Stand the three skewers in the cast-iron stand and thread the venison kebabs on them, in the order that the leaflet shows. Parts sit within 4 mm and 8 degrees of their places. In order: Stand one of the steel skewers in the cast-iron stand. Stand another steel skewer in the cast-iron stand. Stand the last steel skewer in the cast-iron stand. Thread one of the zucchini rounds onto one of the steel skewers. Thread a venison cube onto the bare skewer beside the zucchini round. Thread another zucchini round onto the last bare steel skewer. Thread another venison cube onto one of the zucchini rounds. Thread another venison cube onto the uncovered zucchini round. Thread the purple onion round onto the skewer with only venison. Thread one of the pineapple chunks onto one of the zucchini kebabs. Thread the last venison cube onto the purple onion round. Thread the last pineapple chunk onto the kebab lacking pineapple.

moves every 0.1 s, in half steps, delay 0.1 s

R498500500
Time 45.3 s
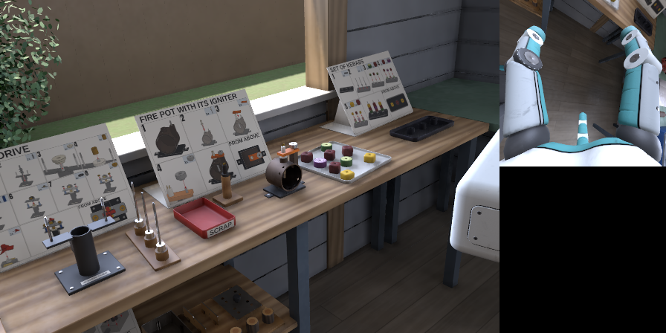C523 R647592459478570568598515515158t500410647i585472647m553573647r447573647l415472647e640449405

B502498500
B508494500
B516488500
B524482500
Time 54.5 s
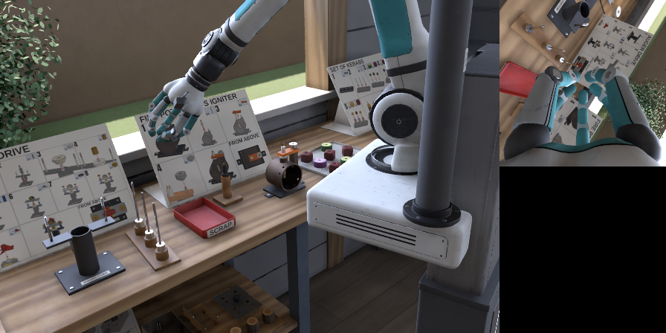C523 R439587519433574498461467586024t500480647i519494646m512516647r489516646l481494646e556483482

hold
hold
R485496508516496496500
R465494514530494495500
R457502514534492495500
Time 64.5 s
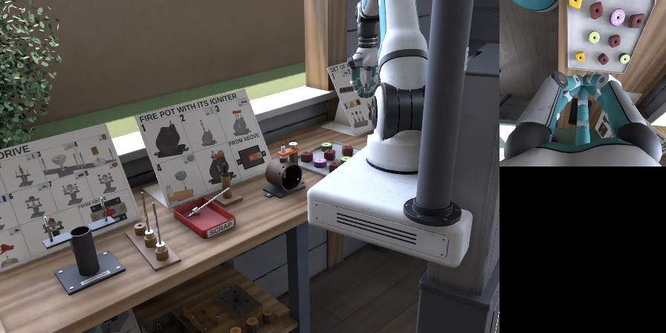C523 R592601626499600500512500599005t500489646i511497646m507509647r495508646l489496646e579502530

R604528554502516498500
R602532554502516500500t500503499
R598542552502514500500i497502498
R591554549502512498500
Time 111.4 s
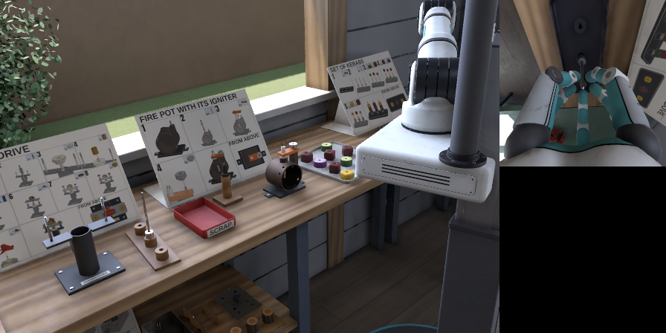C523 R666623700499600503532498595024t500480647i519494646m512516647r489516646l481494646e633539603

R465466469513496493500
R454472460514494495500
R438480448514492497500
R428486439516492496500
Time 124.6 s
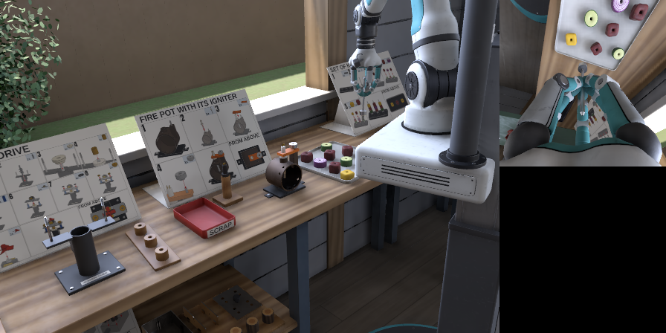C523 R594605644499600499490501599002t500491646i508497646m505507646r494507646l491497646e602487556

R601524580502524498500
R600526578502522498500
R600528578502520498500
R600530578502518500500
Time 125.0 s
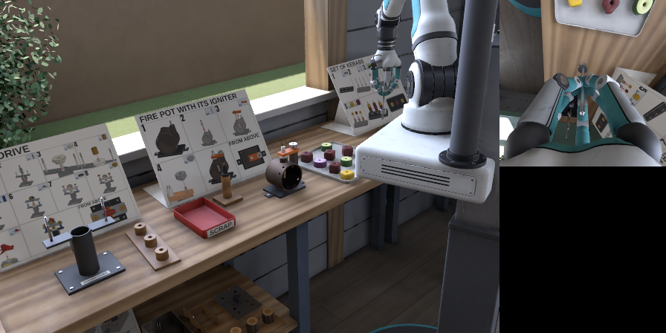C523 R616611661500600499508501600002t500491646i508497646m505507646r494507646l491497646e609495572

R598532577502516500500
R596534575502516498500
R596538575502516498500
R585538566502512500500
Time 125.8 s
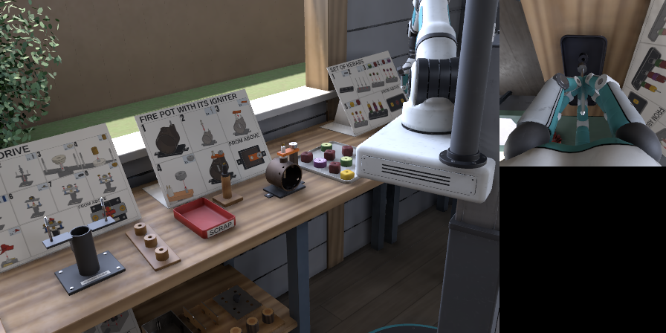C523 R650624688500600499526501596002t500491646i508497646m505507646r494507646l491497646e626522597

hold
hold
hold
hold
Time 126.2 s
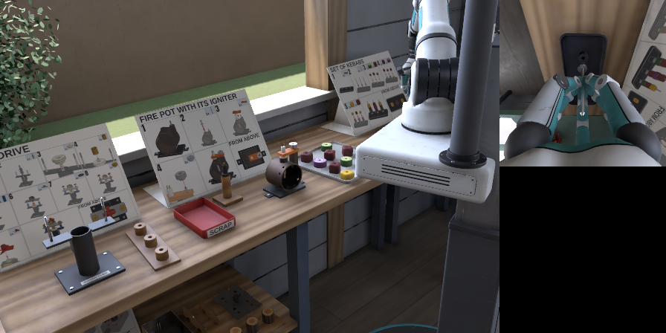C523 R650624688500600500526500596002t500491646i508497646m505507646r494507646l491497646e626522597

R496500496
hold
hold
hold
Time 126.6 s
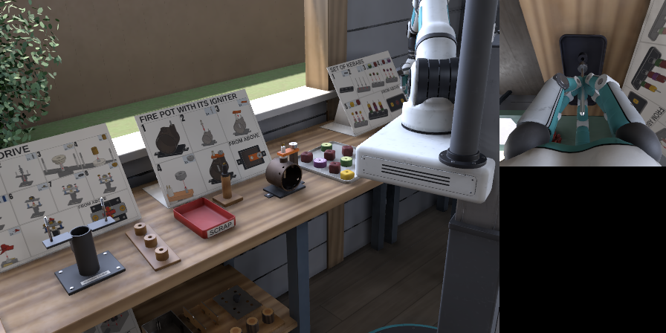C523 R650625688500600500526500596002t500491646i508497646m505507646r494507646l491497646e625522597

R498512496
R498526496
R498524496
R500512498
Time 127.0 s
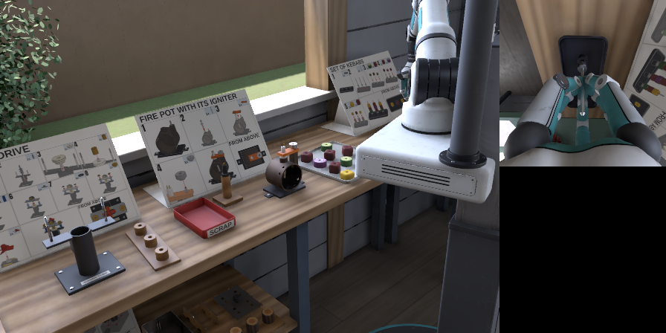C523 R650629688500600500526500596002t500491646i508497646m505507646r494507646l491497646e626523598

R500506498
R500508498
R500514498
R500518498
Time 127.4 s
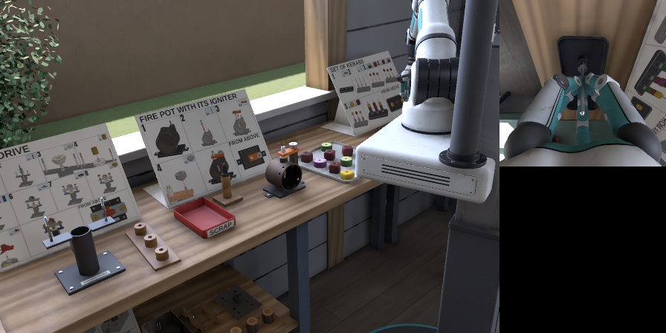C523 R650631688500600500526500596002t500491646i508497646m505507646r494507646l491497646e626525598

R500518496
R500512498
R500506498
R500502498t499506497i493502496m495494495r505493496l509502495
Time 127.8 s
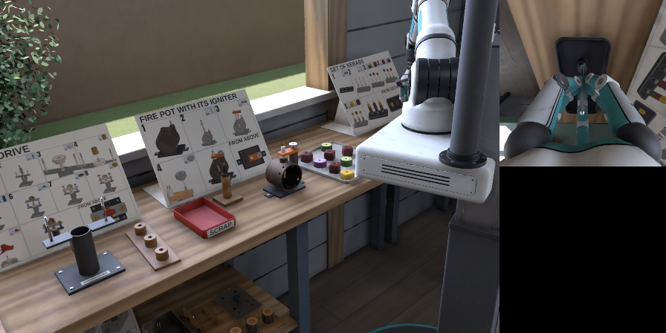C523 R650635688500600500526500596002t500491646i508497646m505507646r494507646l491497646e626527599

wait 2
R500498498t499505497r504494496l508502496
Rt499505497i494502496m496495496l507502496
Rt499504497i496502497m497496497r503496497l505502497
Rt500501499i498501499m499499499r501499499l502501499
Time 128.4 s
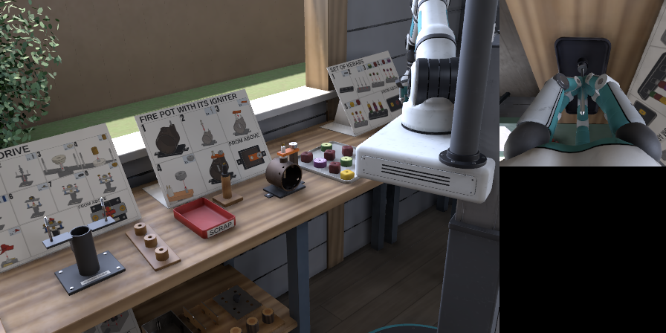C523 R650636688500600500526500596002t500491646i508497646m505507645r495507646l491497646e626527600

Rt500499500i500499500m500501500r499500500l499500500
hold
Rt500499500i501500500m500501500r499500500
Rt500499500i501500500m501501500r500501500l499499500
Rt500497500i503499500m502502500r498503500l497499500
Rt500494500i507498500m504505500r496506500l493498500
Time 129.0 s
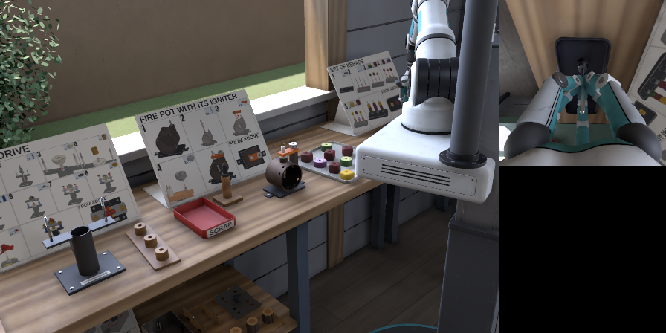C523 R650636688500600500526500596006t500489646i510496646m506509646r493509647l489496646e626527600

Rt500492500i508498500m505506500r495507500l492498500
Rm504505501
Rm503504501
Rt500499501
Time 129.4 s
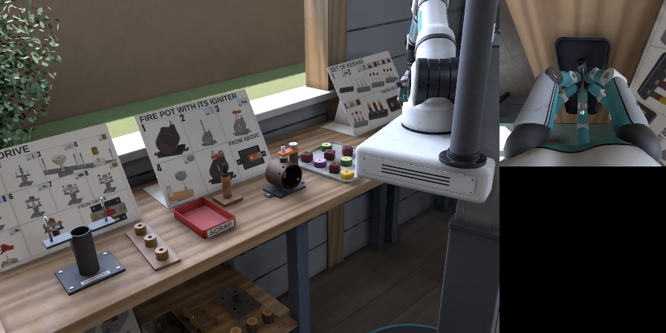C523 R650636688500600500526500596021t500481646i517494646m511514646r489515646l482494646e626527600

Ri501500500
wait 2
R500470496t500498500i502499500m501501500r499502500l499499500
R500440496t500495500i505498500m503504500r497504500l495498500
R500416498t500492499i508497500m505507500r495507500l492497500
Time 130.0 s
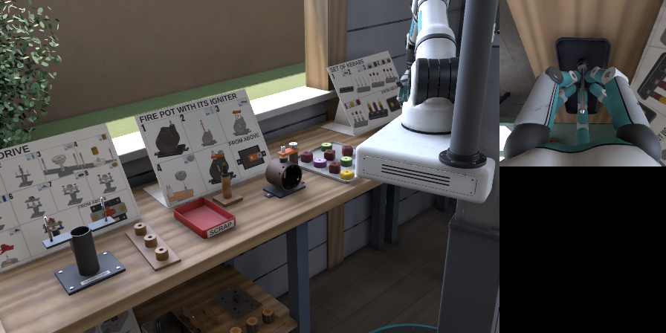C523 R649634688500600500526500596024t500480647i519494646m512516646r488516647l481494646e626526599

R496408498502504500500t500490499i510497500m506509500r494509500l490497500
R478406498510512499500t500492500i509498500m505507500l492497500
R458414498518522498500
R436430500524526498500
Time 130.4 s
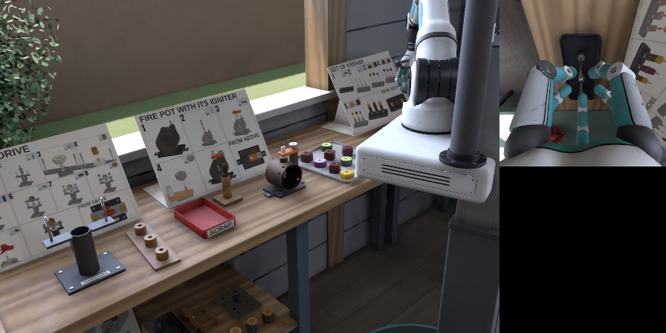C523 R648615688501600504530496595044t500470646i528491646m517524646r482524646l472491646e623516593

R422446502528526499500
R414458503530526503500
R412466503531528507500
R412474503529526511500
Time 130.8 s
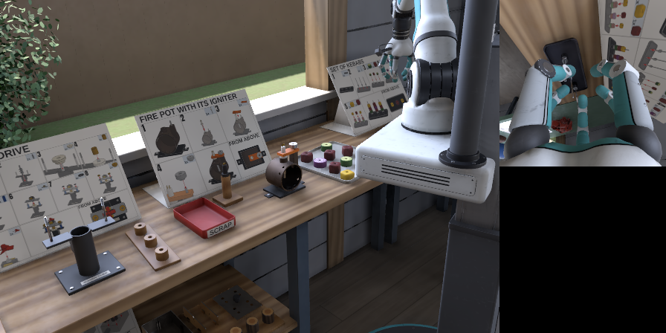C523 R631602689504597524549477584048t500468647i531490646m519526646r481526646l470490646e615502581

R412478503530524515500
R410482503532524517500
R408486503530522519500
R406492503528520521500
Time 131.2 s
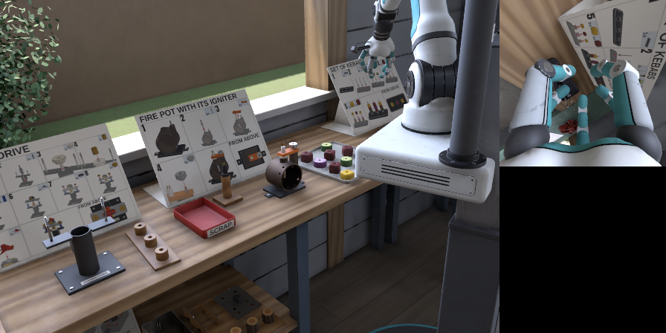C523 R611597691502589545567466566048t500468647i531490646m519526646r481526646l470490646e608495572

R408498503526516521500
R422506502520510520500
R442512502514508517500
R470510501507504509500
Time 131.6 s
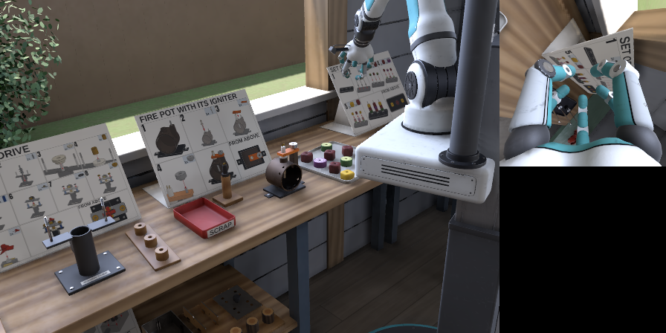C523 R591597693495579561580466550048t500468647i531490646m519526646r481526646l470490646e602493569

hold
hold
R502498496
hold
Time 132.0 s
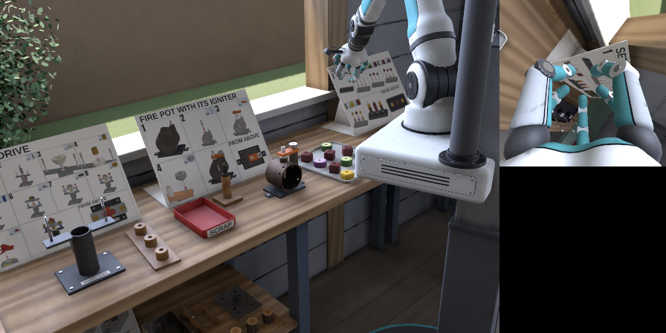C523 R587598694493577563582468548048t500468647i531490646m519526646r481526646l470490646e601494569

B496498500
B489493500
B482488501
B475483501
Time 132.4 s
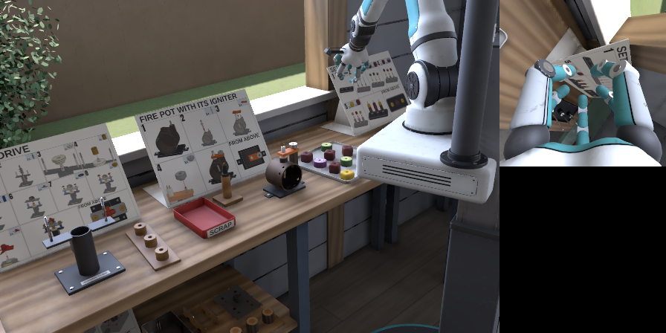C523 R589598693493577563582468548048t500468647i531490646m519526646r481526646l470490646e604493569

B468478501
B462474501
B457472501
B454470501
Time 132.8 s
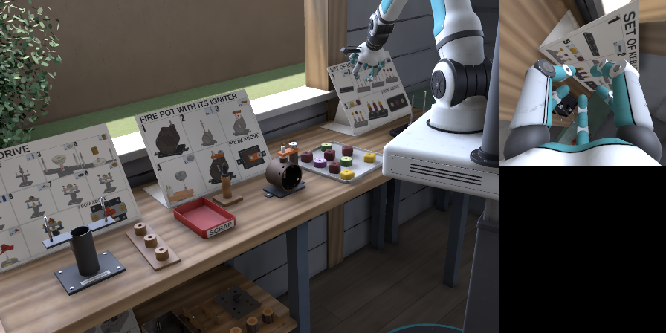C523 R605598692493577563582468548048t500468647i531490646m519526646r481526646l470490646e620493568

B451467502
B450466502
B449466502
B450467501
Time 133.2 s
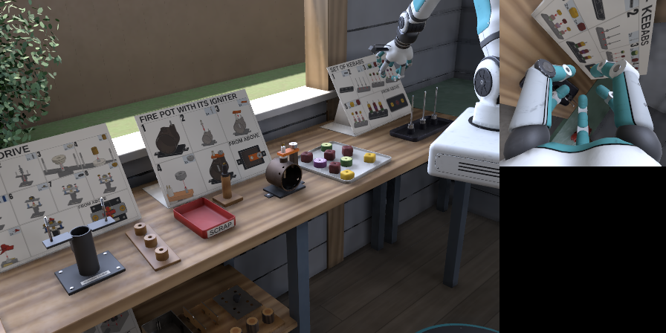C523 R630598690493577563581468548048t500468647i531490646m519526646r481526646l470490646e645493566

B452468501
B455470502
B459472502
B465476501
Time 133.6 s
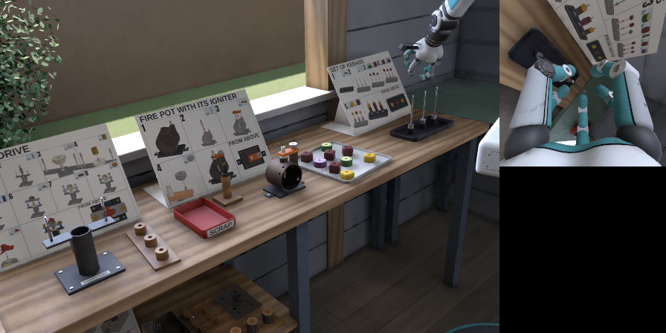C523 R655598688492577563581468549048t500468647i531490646m519526646r481526646l470490646e670494564

B471480501
B477485501
B484490500
B492494500
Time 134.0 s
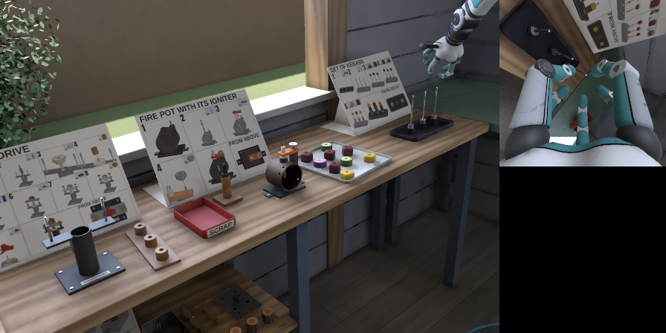C523 R671598687492577563581468549048t500468647i531490646m519526646r481526646l470490646e686493563

hold
hold
hold
hold
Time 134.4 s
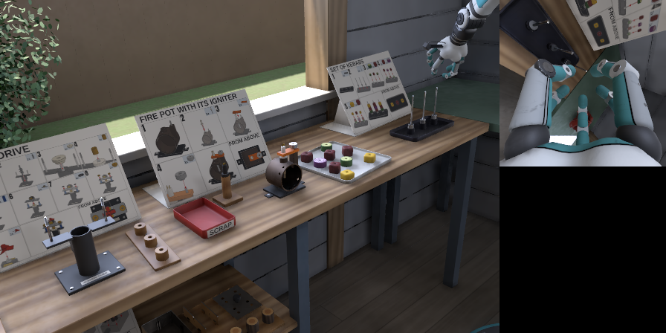C523 R673598687492577563581468549048t500468647i531490646m519526646r481526646l470490646e689493563

hold
R474494481502490496500
R444490461501480494500
R424494447501472490500
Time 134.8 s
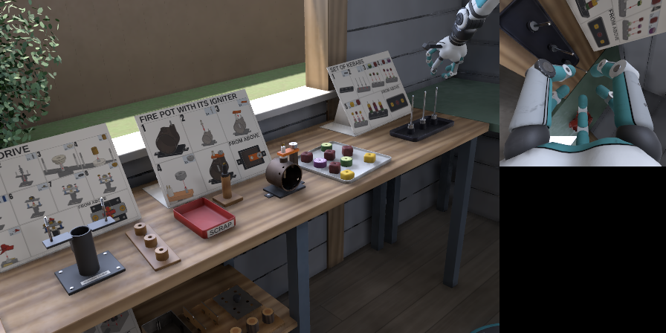C523 R671598686491577563579467551048t500468647i531490646m519526646r481526646l470490646e688493562

R416502442499468486500
R410508441497466486500
R410512441496464484500
R412516441496462484500
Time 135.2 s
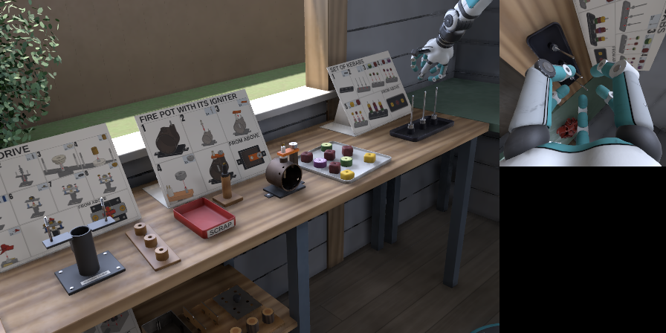C523 R652599674484579560562461568048t500468647i531490646m519526646r481526646l470490646e684490556

R412518441494460484500
R412520443494458482500
R412524443494458482500
R412526445496458484500
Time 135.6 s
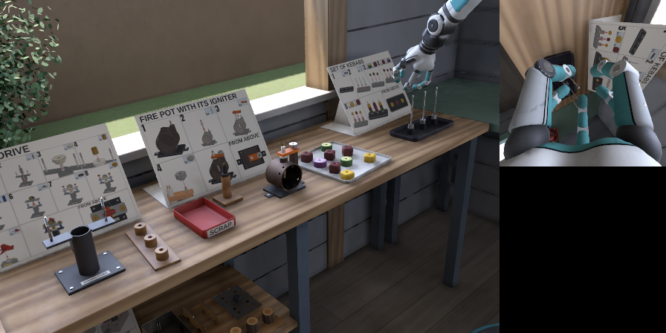C523 R632603661478583551533457584048t500468647i531490646m519526646r481526646l470490646e679490554

R412528445498456484500
R414532442498456484500
R416534444501456486500
R418538446505458489500
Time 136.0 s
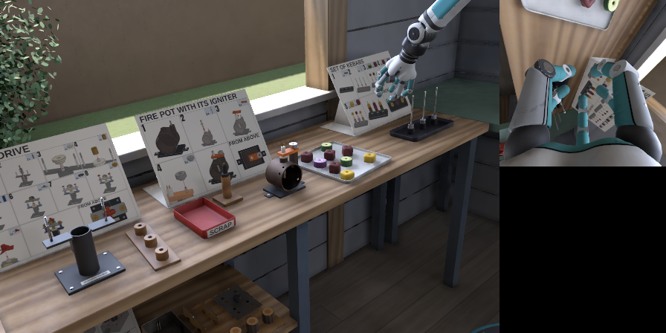C523 R612610649474587542498456590048t500468647i531490646m519526646r481526646l470490646e672492555

R420542446507458491500
R422548446507460491500
R423552450507460491500
R427560453503462488500
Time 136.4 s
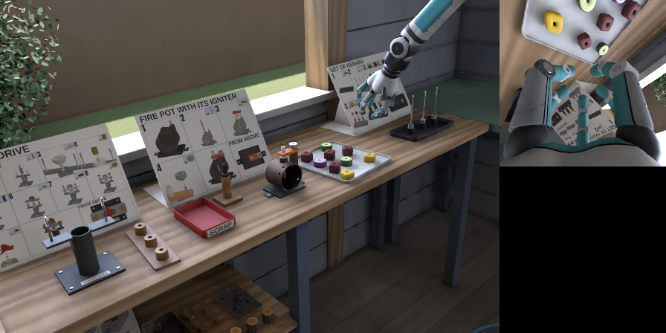C523 R594620637469588537466454582048t500468647i531490646m519526646r481526646l470490646e662496556

R433568456494464484500
R442576464486468477500
R453580473481472472500
R470574481481478472500
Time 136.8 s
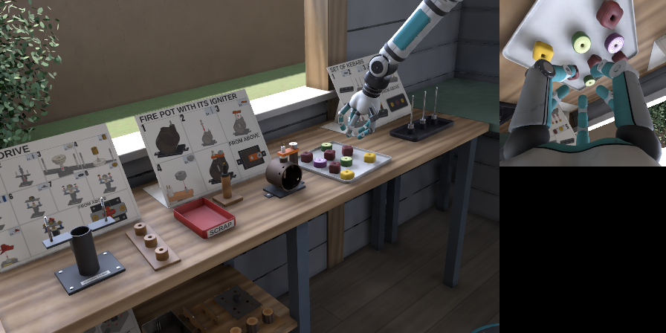C523 R578635627473593525439463570048t500468647i531490646m519526646r481526646l470490646e649507561

R485562489484484478500
R496534496491492487500
R500510498
hold
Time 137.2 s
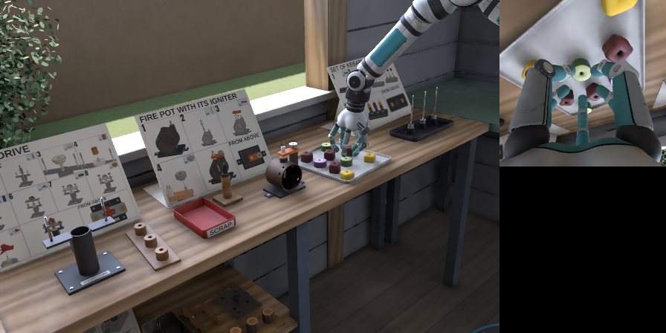C523 R574649624487598512426483565048t500468647i531490646m519526646r481526646l470490646e640519567

hold
hold
hold
R504498502
R504498504
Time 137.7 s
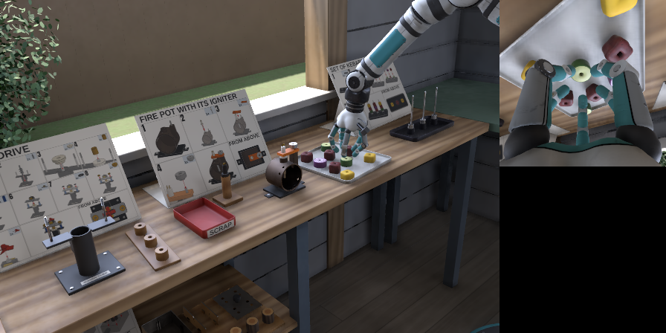C523 R574649624487598512426483565048t500468647i531490646m519526646r481526646l470490646e640520567

hold
hold
hold
R502504498
R502512496
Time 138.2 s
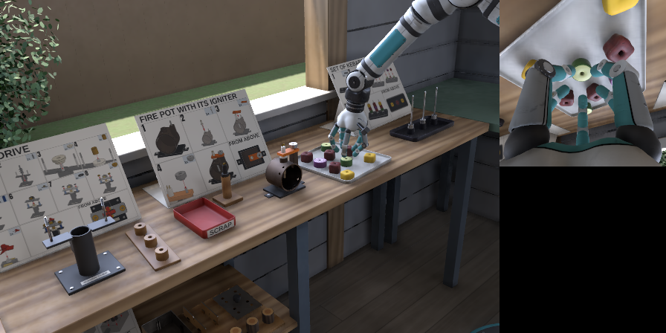C523 R574649624487598512426483565048t500468647i531490646m519526646r481526646l470490646e640520567

R502524496
R502532498
R502528500
R502518500t500502500i499500500m499499500r501499500l501501500
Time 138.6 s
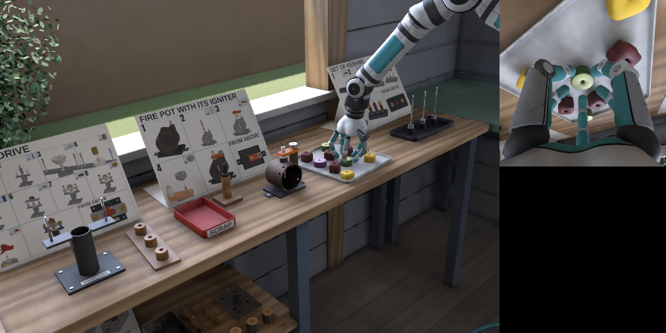C523 R574655624487599512426483565048t500468647i531490646m519526646r481526646l470490646e638522568

R502510500t500505500i496501500m497496500r503496500l504502500
Rt500509500i493502500m495493500r505493500l507503500
R502500500t500510500i490503500m494492500r506491500l510503500
Rt500503500i489503500m497496500r506492500l510503500
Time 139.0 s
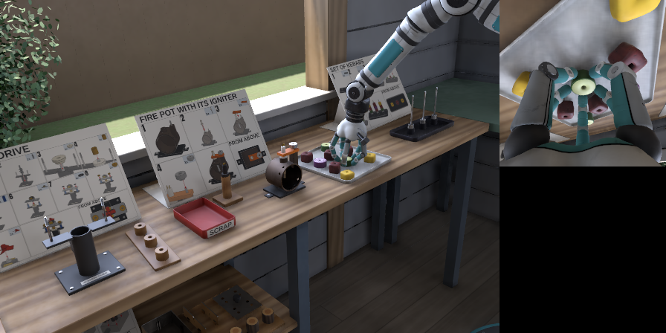C523 R574658624487598512426483565039t500473647i527491647m516523647r484522647l474492646e637524569

Rt500503497i497501498m498496497r503496497l502501498
Rt500508495i491502494m494491494r506491493l507503494
Rt500512493i486504491m491487491r509487490l513505491
Rt500512495m491487493
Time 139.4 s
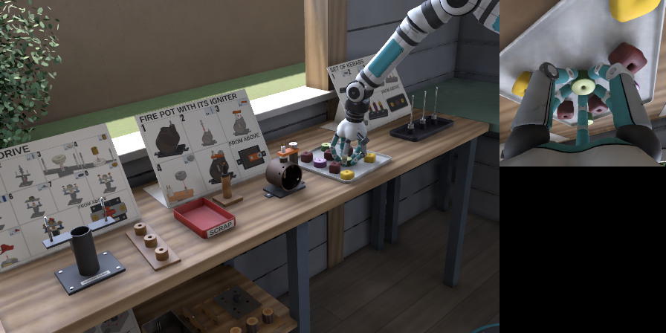C523 R574658624487598512426483565036t500474646i526492646m515522646r485521646l476492646e637524569

Rt500511495r509488493l512504494
Ri487505494
hold
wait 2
R504466500
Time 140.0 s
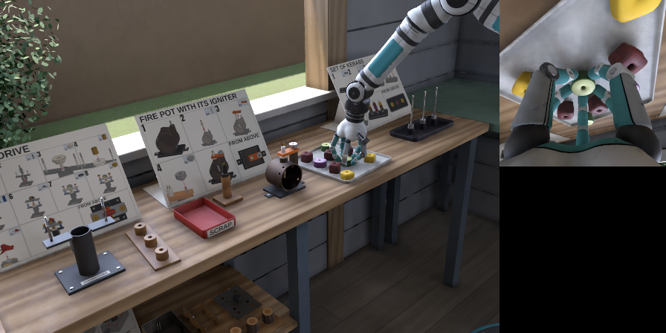C523 R574658624487598512426483565035t500475646i526492646m515521646r485521646l476492645e637524569

R506432501
R515410509500502500500
R526404519498506500500
R540408534498510500500
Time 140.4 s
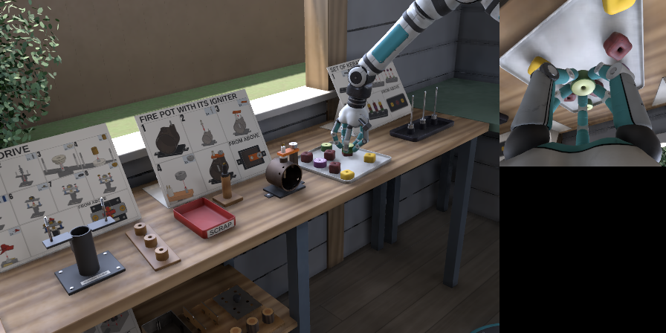C523 R576643625487598512427482566035t500475646i526492646m515521646r485521646l476492645e642517566

R555420545500512498500
R566432554500514498500
R570440557498516500500
R574448561498518500500
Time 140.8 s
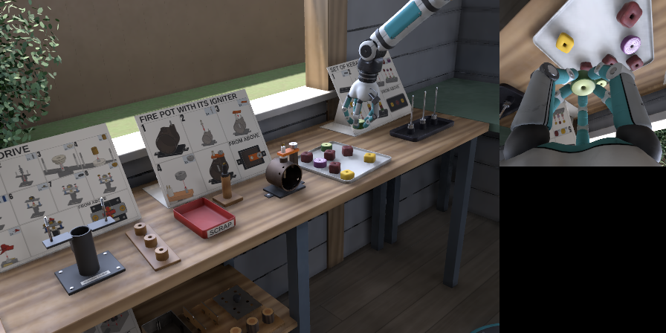C523 R588626635489599512434483573035t500475646i526492646m515521646r485521646l476492645e651508565

R577454563500518498500
R577458565500518498500i486504493m493488494r508489494l511505495
R579464564500518498500
R579466566500518500500
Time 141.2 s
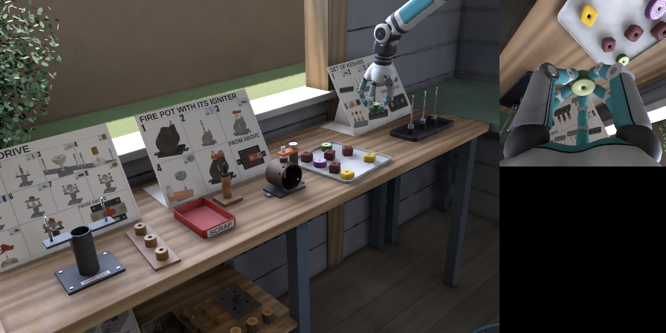C523 R605617650491599513444484582035t500475646i526492646m515521646r485521646l476492645e660505568

R581470566500518500500
R581474566500520498500
R581476564500518498500
R581478566500518500500
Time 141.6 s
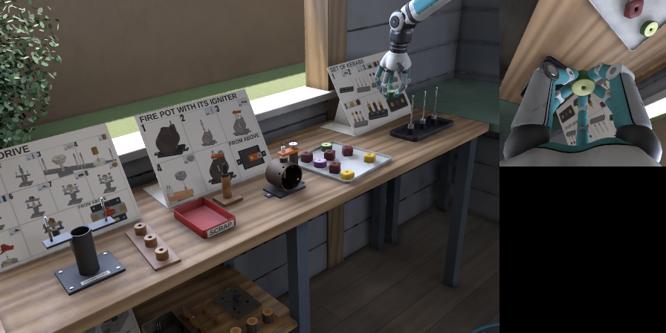C523 R623611664493599513456485589035t500475646i526492646m515521646r485521646l476492645e667505572

R583484566500518500500
R583488566500518498500
R581492566502516498500
R568500557502514500500
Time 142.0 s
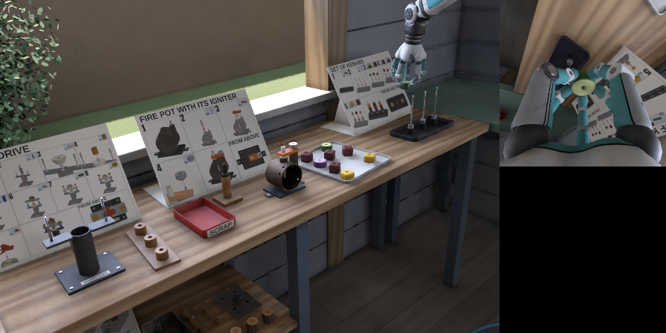C523 R641607680495599514469485594035t500475646i526491646m515521646r485521646l476492645e674509579

R552506541500510500500
R530504521500506500500
hold
hold
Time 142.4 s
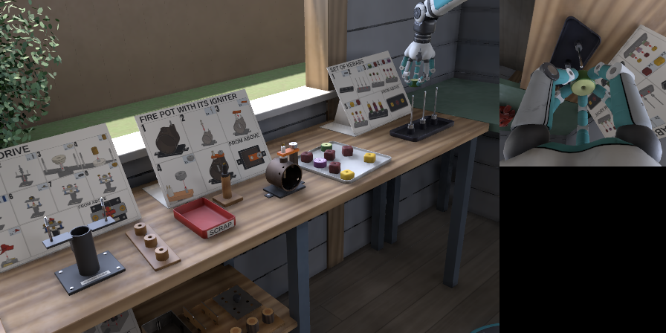C523 R651609688496599514475486596035t500475646i526491646m515521646r485521646l476492645e678514585

hold
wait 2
R500498496
R498498496
hold
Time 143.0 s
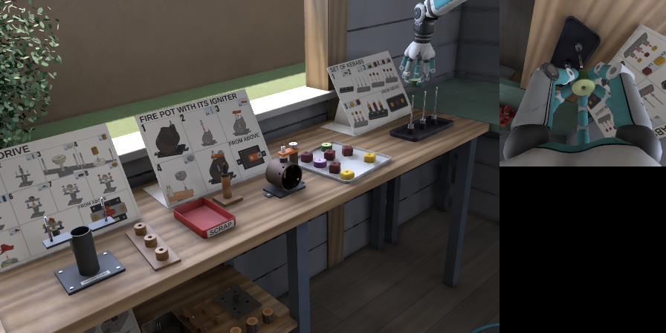C523 R650609687496599514475485596035t500475646i526491646m515521646r485521646l476492645e678514585

hold
Ri486506493
hold
R502512498
R500540498
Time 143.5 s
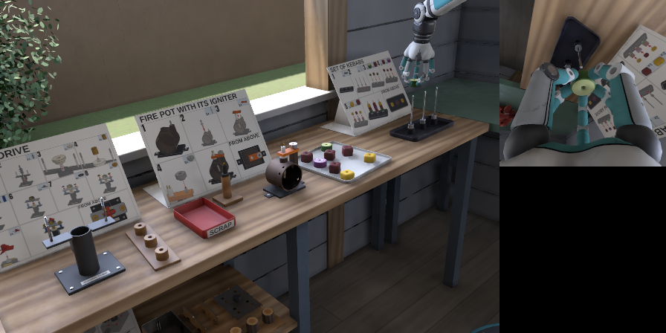C523 R650609687496599514475485596035t500475646i526492646m515521646r485521646l476492645e677514585

R500548498
R500532498
R502516498
R502512496
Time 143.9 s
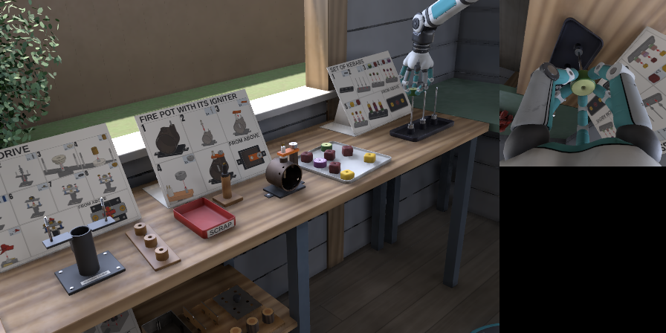C523 R650618688496599514475486596035t500475646i526492646m515521646r485521646l476492645e677517587

R500524496
R500546498
R500562498
R502566498
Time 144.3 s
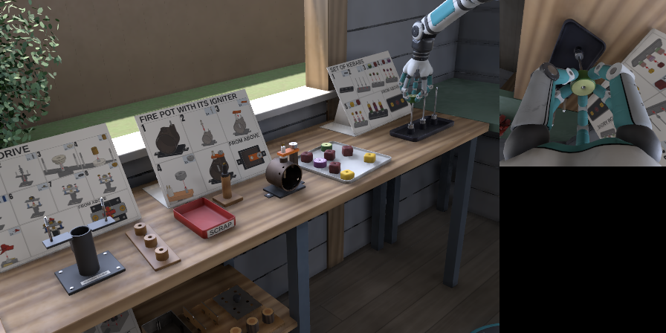C523 R650626687496599514475486596035t500475646i526492646m515521646r485521646l476492645e676519589

R502566498
R502564498502500500500
R500554498
R500536496i485505492l511504495
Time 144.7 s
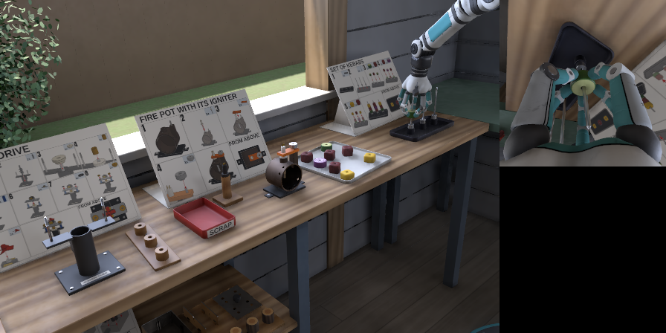C523 R650641687496599514475485596035t500475646i526492646m515521646r485521646l476492645e675526593

R500520496t500505498i492502497m497494498r504494498l506502498
R502510498t500501500i500500501m500499500r500499500l501500500
R502504498t500499500i501500500m500501500r500501500l499500500
Rm500500499
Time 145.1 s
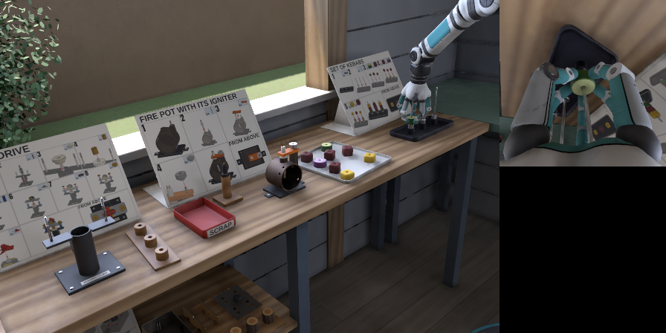C523 R650646688496599514475485596038t500473647i527491647m516522647r484522647l475491646e675529595

Rt500499499i500500499m500500499r500500499l499500499
Ri501500499m501500499r499500499
Rt500496500i504499500m503503500r497503500l496499500
Rt500496500i505499500r497504500
